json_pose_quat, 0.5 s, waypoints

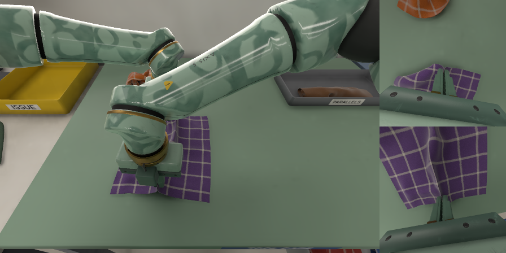R 361 70 900, 1 0 -100, -8 -100 0, 2. L 589 57 903, 21 0 -98, 1 -100 0, 3. Base. Head 0 48. Camera 184 0 1281, 67 0 -74, 0 -100 0
{"right": {"position": [0.361, 0.070, 0.900], "rotation": [0.001, -0.999, 0.039, -0.005], "gripper": 0.002}, "left": {"position": [0.589, 0.057, 0.903], "rotation": [0.000, 0.994, 0.004, 0.105], "gripper": 0.003}, "base": [0.000, 0.000, 0.000], "head": [0.001, 0.839]}

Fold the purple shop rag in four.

{"right": {"position": [0.362, 0.087, 0.960], "rotation": [-0.001, -1.000, 0.024, -0.005], "gripper": 0.000}, "left": {"position": [0.595, 0.076, 0.963], "rotation": [-0.002, 0.994, -0.010, 0.106], "gripper": 0.006}, "head": [0.001, 0.837]}
